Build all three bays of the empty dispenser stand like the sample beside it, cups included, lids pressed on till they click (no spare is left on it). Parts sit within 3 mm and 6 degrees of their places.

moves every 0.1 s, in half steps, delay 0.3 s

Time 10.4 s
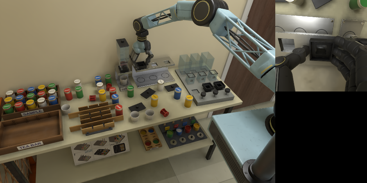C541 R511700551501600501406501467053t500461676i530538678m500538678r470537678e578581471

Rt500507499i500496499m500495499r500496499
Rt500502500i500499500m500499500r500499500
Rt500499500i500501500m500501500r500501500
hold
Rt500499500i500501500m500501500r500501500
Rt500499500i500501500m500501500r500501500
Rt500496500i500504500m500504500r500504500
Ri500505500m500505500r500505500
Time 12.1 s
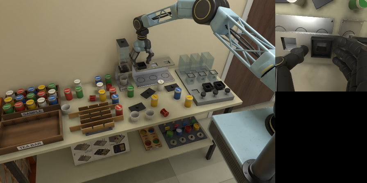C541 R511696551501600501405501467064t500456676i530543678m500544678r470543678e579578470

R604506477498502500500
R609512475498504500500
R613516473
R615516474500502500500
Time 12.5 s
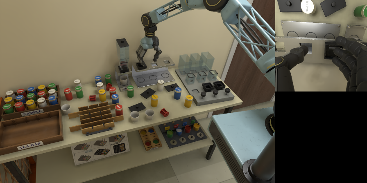C541 R525691548501600501405501468063t500456676i530543678m500542678r470543678e589563469

R617518474498502500500
R617518474498504500500
R616518476
R615518474
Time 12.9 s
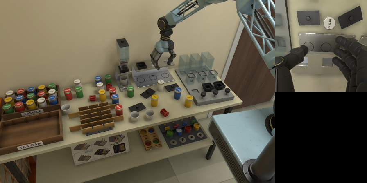C541 R548694543500600501405501470063t500456676i530542678m500542678r470542678e602552469

R615518474498502500500
R615520474498504500500
R615518474
R615520474500502500500
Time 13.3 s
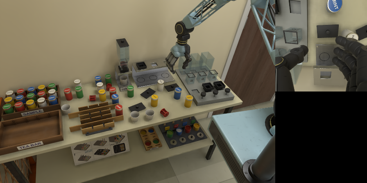C541 R573698537500600501404500472063t500456676i530542678m500542678r470542678e616545468

R615522474500504500500
R612526475
R606530477498502500500
R590534480498502500500
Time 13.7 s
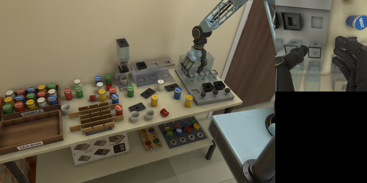C541 R597702532500600501404500473063t500456676i530542678m500542678r470542678e630541467

R559534487
R531530493500502500500
R510518497
hold
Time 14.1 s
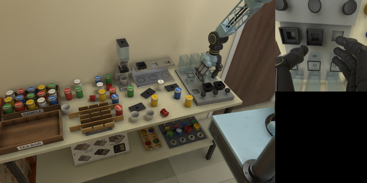C541 R619708527500600500403500476063t500456676i530542678m500542678r470542678e642542467

hold
hold
R500516502500500498500
R500532502
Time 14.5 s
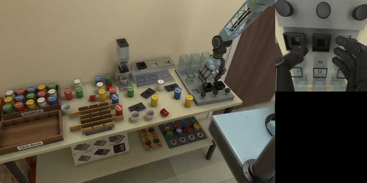C541 R624712526499600500403499476063t500455676i530542678m500542678r470542678e645544468

R498540502
R500536500
R500532500
R500528498t500502500i500498500m500498500r500498500
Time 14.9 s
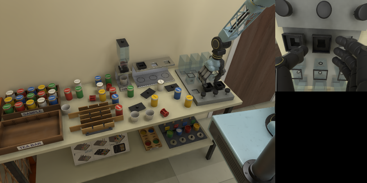C541 R624716526500600500403500476063t500455676i530542678m500542678r470542678e643547470

R500516500t500505500i500495500m500495500r500495500
Rt500509500i500491500m500491500r500491500
R500500500t500511500i500489500m500489500r500489500
Rt500502500i500499500m500499500r500499500
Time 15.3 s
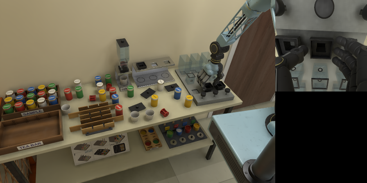C541 R623723526500600500403500476063t500456676i530542678m500542678r470542678e642552473

Rt500506498i500499499m500499499r500499499
Rt500511497i500498499m500497499r500498499
Ri500496499r500496499
R500498500t500511498i500494499m500493499r500494499
R500482500i500493499r500493499
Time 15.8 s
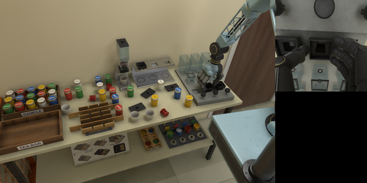C541 R623723526500600500403500476055t500459676i530537678m500538678r470537678e642552473

R498464500
R490444503
R477434508
R454436516500498500500
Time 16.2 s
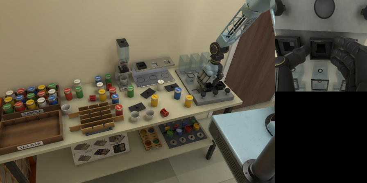C541 R623722526500600500403500476053t500461676i530537678m500538678r470538678e642551472

R436444523
R419452529498498500500
R409460532
R403466536500498500500
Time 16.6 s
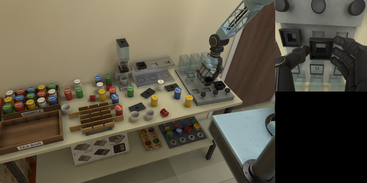C541 R618710528500600501403500476053t500461676i530537678m500537678r470537678e641543468

R396470537
R392472539500496500500
R392474539
R392474541502498500500
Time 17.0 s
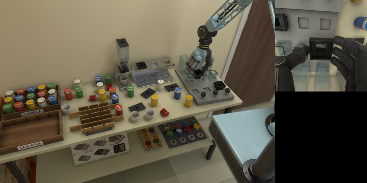C541 R600701535500600500403500475053t500461676i530537678m500537678r470537678e632542467

R392474541502498500500
R390474539
R390474539502496500500
R390476539
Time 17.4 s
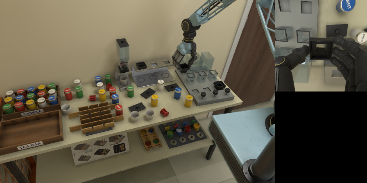C541 R577695543501600500404501473053t500461676i530537678m500537678r470537678e620547469

R392478539
R396486539500498500500
R407496536502496500500
R434510524
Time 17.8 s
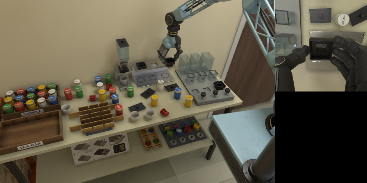C541 R554689551501600500404501471053t500461676i530537678m500537678r470537678e606555471

R461518513502498500500
R485514507
hold
hold
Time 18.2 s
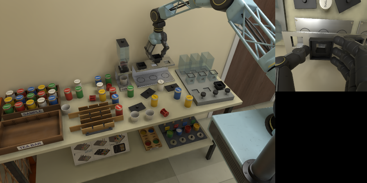C541 R535688558501600500405501469053t500461676i530537678m500537678r470537678e594567473

hold
hold
R502506500500500502500
R502510498500502502500
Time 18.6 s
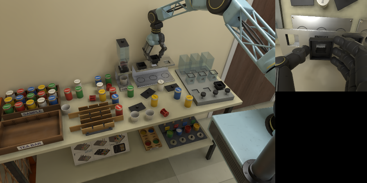C541 R533690559501600501405501469053t500461676i530537678m500537678r470537678e592570474

R502512500498502502500
R500510500
R500510500
R500510498
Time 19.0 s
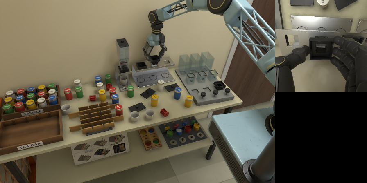C541 R533691559500600501405500469053t500461676i530537678m500537678r470537678e593570474

R500510500
R500510500
R500510500
R500510500
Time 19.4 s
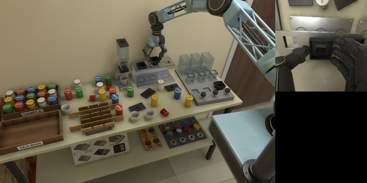C541 R533694559500600500405500470053t500461676i530537678m500537678r470537678e593572475

R500510500
R500512500
R500512500
R502512500
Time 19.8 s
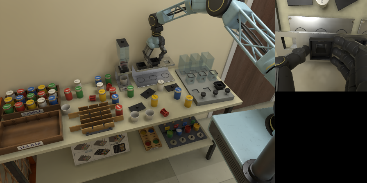C541 R533696559500600500405500470053t500461676i530537678m500537678r470537678e593573475

R502510498
R502510498
R500508498
hold
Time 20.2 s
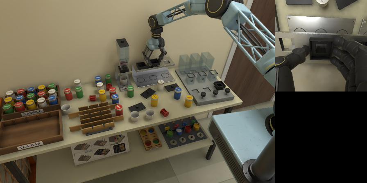C541 R533699559500600500405500470053t500461676i530537678m500537678r470537678e592575475

hold
hold
Rt500507499i500497499m500496499r500496499
Rt500501500i500499500m500499500r500499500
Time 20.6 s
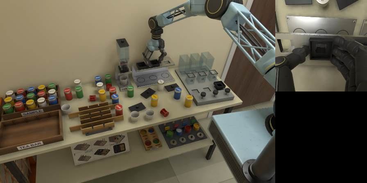C541 R533700559500600500405500470053t500461676i530537678m500537678r470537678e592576476

Rt500499500i500501500m500501500r500501500
hold
Rt500499500i500501500m500501500r500501500
Ri500502500m500502500r500502500
Rt500496500i500504500m500504500r500505500
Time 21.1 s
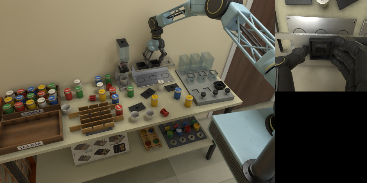C541 R533700559500600500405500470056t500459676i530538678m500538678r470538678e592576476

Rt500495500i500504500m500504500
Rt500496500
Rt500498500i500502500
R500490500
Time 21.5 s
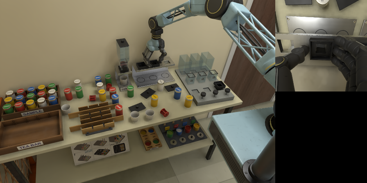C541 R533700559500600500405500470060t500457676i530540678m500541678r470541678e592576476

R500470500
R510452497
R535452489
R562466483500502500500t500499500i500501500m500502500r500501500
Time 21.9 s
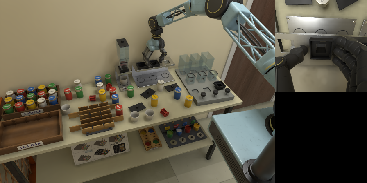C541 R533699559500600500405500470064t500455676i530543678m500542678r470543678e592575476

R586488477
R603506475m500501500
R613518471498502500500i500501500
R617522470
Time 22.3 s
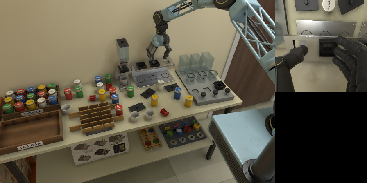C541 R542691556500600501404500470065t500454676i530543678m500543678r470543678e598565473

R619524470500502500500
R621526470500502500500
R621526468
R621526468498502500500
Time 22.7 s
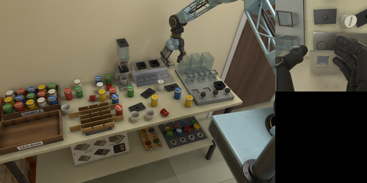C541 R566695550500600500404500471066t500454676i530544678m500544678r470544678e611554472

R621526470498504500500
R623528470
R623528470
R621526468500502500500
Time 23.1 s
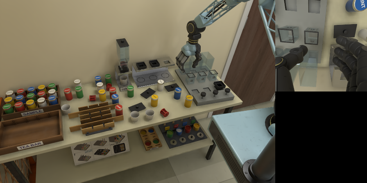C541 R591700544499600501404500473066t500454676i530544678m500544678r470544678e626548471

R619526468
R619526468498502498500
R615526472498502498500
R601522474500502500500
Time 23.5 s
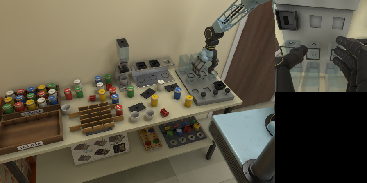C541 R617706537499600501403499474066t500454676i530544678m500544678r470544678e641546469

R576518480500502500500
R549510486
R521504494
hold
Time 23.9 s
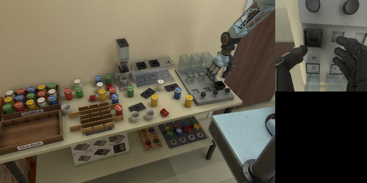C541 R640711532500600500403500476066t500454676i530544678m500544678r470544678e655546468

R500500500
hold
R500506502
R502522502
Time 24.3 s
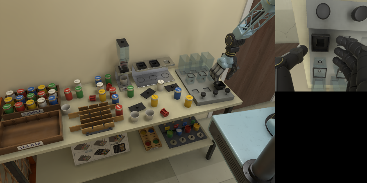C541 R644712530500600500403500476066t500454676i530544678m500544678r470544678e658546467

R502536504500502500500
R502540504
R500536502
R500532498
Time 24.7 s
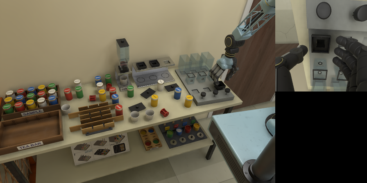C541 R644715531500600500403500476066t500454676i530544678m500544678r470544678e658548468

R500526498t500503500i500497500m500497500r500497500
R500514500t500506500i500494500m500494500r500494500
Rt500510500i500490500m500490500r500490500
Rt500512500i500489500m500489500r500489500
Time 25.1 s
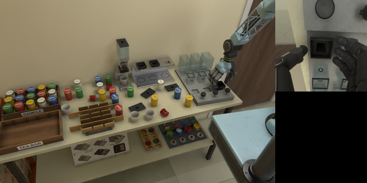C541 R644723531500600500403500477066t500454676i530544678m500544678r470544678e658554471

Rt500501500i500499500m500499500r500499500
Rt500504498i500500499m500499499r500499499
Rt500509498i500498499m500497499r500498499
Rt500511498i500496499m500495499r500496499
